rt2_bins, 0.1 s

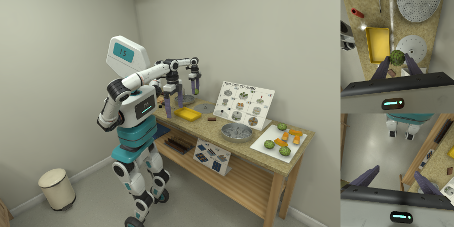R 372 -20 318, 0 0 -100, 0 100 0, 128. L 236 589 197, 1 0 -100, 16 99 0, 56. Base. Camera 872 -866 800, -48 75 -45, 86 49 -9

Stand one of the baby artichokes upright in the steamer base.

0 128 128 128 128 128 128 0 125 129 131 128 128 127 164 128 128 128
